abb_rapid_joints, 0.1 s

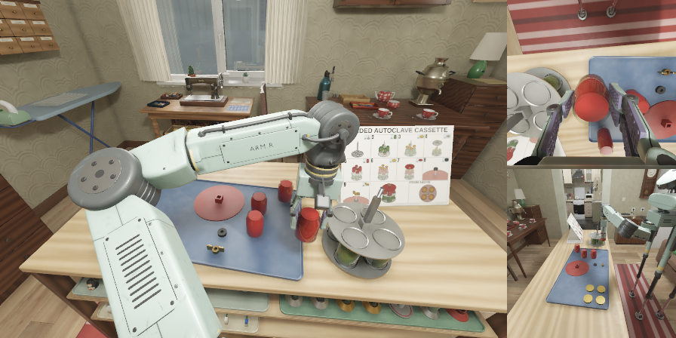R joints -49 109 69 120 -117 -98 -71, 586 -103 177, 0 0 -100, 9 100 0, 57. Torso joints 611. Base. Camera 244 7 558, 82 6 -57, 7 -100 0
MoveAbsJ [-48.9,108.7,68.8,119.8,-117.0,-98.2,-70.9], vmax, fine, tool0;
g_MoveTo 56.6;
Set_torso [611.1];
Set_base [0.0,0.0,0.0];

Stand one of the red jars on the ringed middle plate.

MoveAbsJ [-39.6,112.0,70.7,114.3,-118.0,-97.3,-74.8], vmax, fine, tool0;
g_MoveTo 47.1;
Set_base [0.2,-0.2,0.0];
